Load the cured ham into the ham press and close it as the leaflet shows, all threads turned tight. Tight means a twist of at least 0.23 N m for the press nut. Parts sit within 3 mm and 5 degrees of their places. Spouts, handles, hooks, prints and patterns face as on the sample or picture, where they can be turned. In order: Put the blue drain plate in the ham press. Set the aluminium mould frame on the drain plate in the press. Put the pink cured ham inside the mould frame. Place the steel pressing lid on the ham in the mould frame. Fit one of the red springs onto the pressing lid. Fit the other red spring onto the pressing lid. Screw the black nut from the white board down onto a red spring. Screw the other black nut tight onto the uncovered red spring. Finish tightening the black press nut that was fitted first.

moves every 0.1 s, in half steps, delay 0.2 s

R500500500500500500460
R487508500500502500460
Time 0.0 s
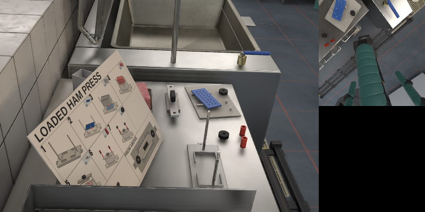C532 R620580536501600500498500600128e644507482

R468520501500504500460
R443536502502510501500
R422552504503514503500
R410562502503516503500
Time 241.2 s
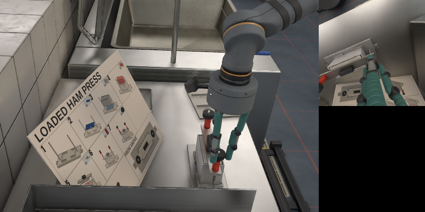C532 R542638421497600500535501406031e596547441

R498500499499390502500
R501500498499390502500
R502500499500388500500
R502500501500388500500
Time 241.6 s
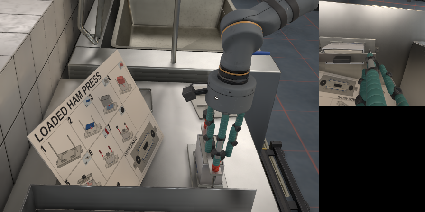C532 R542638421498600498579501439040e595547443

R500500500500390500500
R500500500500390500500
R502500501500390500500
R500500500500390500500
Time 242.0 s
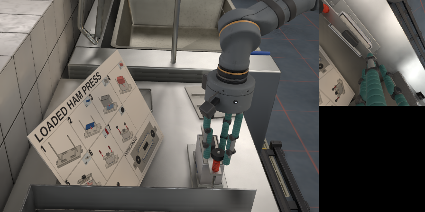C532 R542638421500600497598501518040e594548445

R500500500500388500500
R500502500498388499500
R500502500498390499500
R500500500499390502500
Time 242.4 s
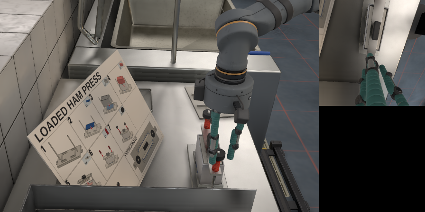C532 R542638421502600499553500585040e592550446

R501500502499390502500
R502500501500390500500
R500500500500390500500
R500500500500388500500
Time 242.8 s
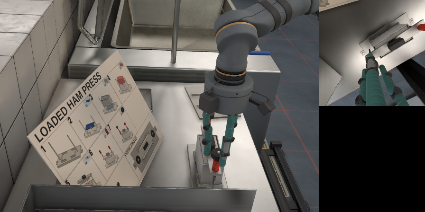C532 R542638421502600500473501596040e591551447

R500500500500388500500
R499500502500390500500
R498500501500390500500
R498500499499390502488
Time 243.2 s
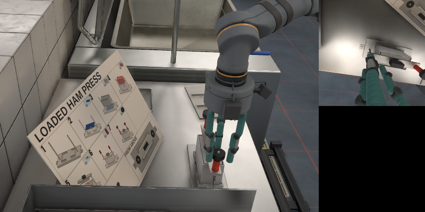C532 R542638421502600502410501544040e591552447

R500500500499390502500
R502500501500404500500
R501500502502482501500
R503500503501566498500
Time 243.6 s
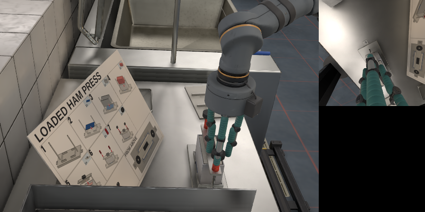C532 R542638421499600502407500463033e592551448

R503500503501606498500
R503500503501614498496
R503500503501614498500
R503500503501614498500
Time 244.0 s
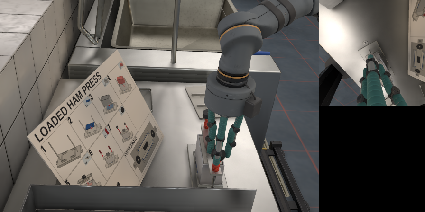C532 R542638420500600503401500487031e592552447

R504500501501614498500
R504500501501614498500
R504500501501614498500
R504500501499612498500
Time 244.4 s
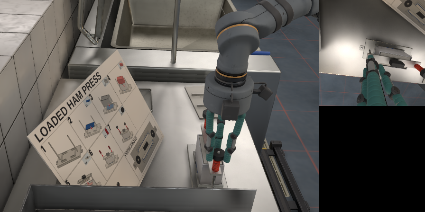C532 R542638421502600502424500565031e591551446

R504500501499612498500
R502500501499614498500
R502500501499614498500e501496504
R502500499499612498500
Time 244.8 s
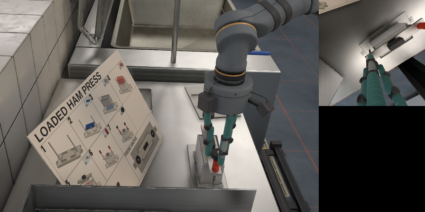C532 R542639421502600500497500600031e592550446

R502500501499610498500
R500500500499612498500
R500500500499612498500
R500500500500610500500
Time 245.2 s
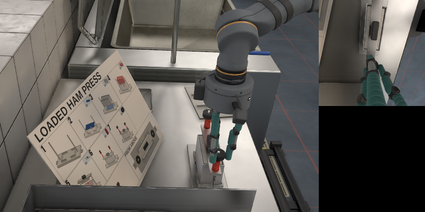C532 R542639421501600498573501569031e593549446

R500500500500610500500
R500500500500610500500
R498500499501610498500
R498500501499612498500
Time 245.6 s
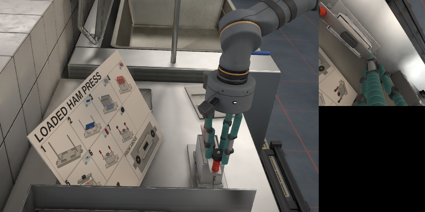C532 R542639421499600497600501492031e594547445

R498500501500612500500
R499500502500604500500
R499500502500564500500
R499500502500522500500
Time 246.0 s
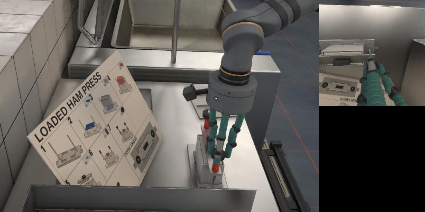C532 R542639420498600499561501421031e596547442

hold
hold
R499500502500454500510
R499500502500406500509
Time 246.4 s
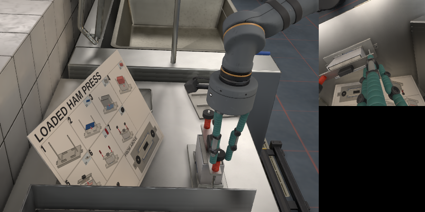C532 R542639420497600499536500407031e596547441

R499500502500390500500
R501500498500388500500
R501500496499388502500
R501500498499390502500
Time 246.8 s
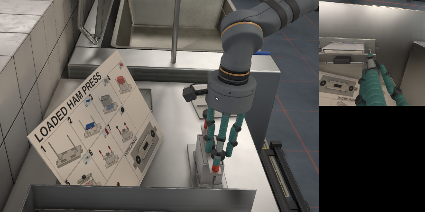C532 R542639421498600498579500439040e595547443

R500500500500390500500
R500500500500388500500
R500500500500388500500
R502500501500390500500
